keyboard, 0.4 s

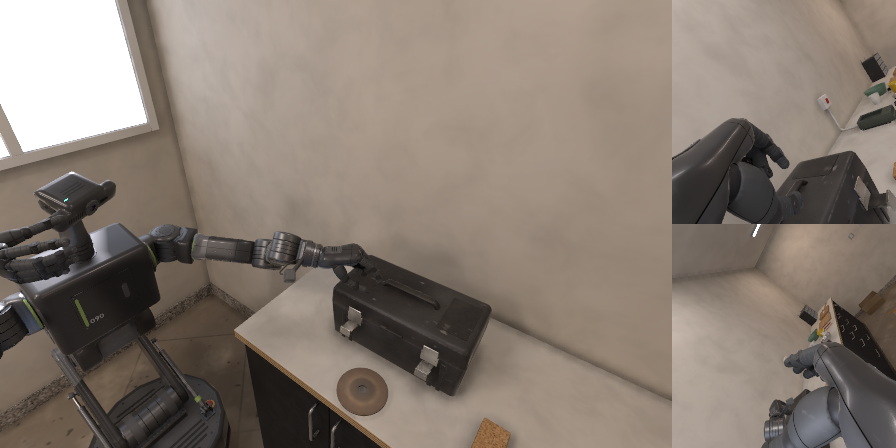R -485 366 535, 78 -11 62, 61 -6 -79, 96, tips 15 -12 123, 21 106 124, 4 106 125, -13 107 122, -28 104 102. L 90 591 660, 66 74 -13, -74 67 0, 16, tips 15 -25 124, 15 -69 126, 6 -44 75, -10 -40 66, -22 -39 60. Camera 885, 1 54 84, 100 -1 0

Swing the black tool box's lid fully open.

L> d24 f54 s32 i16 e2 l4 x1
